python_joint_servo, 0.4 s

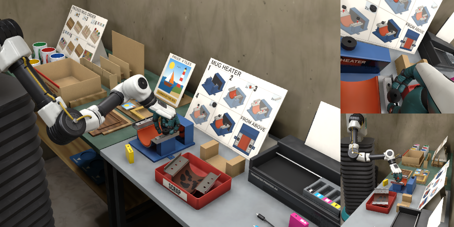R joints -2 39 98 6 -76 62, 408 -514 108, -1 -1 -100, 59 -81 0, 28, tips 15 25 124, 23 68 125, 6 68 124, -10 43 59, -21 40 53. Torso joints 440. Base. Camera -769 -1297 952, 74 48 -48, 54 -84 0
arm.servo_j([-0.044, 0.685, 1.715, 0.113, -1.321, 1.084])
arm.gripper.move(0.028)
arm.move_thumb(0.015, 0.025, 0.124)
arm.move_index(0.023, 0.068, 0.125)
arm.move_middle(0.006, 0.068, 0.124)
arm.move_ring(-0.010, 0.043, 0.059)
arm.move_little(-0.021, 0.040, 0.053)
torso.move(0.440)
base.move(0.000, 0.000, 0.000)

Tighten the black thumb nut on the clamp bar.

arm.servo_j([-0.251, 1.025, 1.729, 0.749, -0.797, 0.405])
arm.gripper.move(0.030)
arm.move_thumb(0.015, 0.024, 0.125)
arm.move_index(0.023, 0.069, 0.125)
arm.move_middle(0.006, 0.069, 0.125)
arm.move_ring(-0.010, 0.040, 0.064)
arm.move_little(-0.021, 0.039, 0.058)
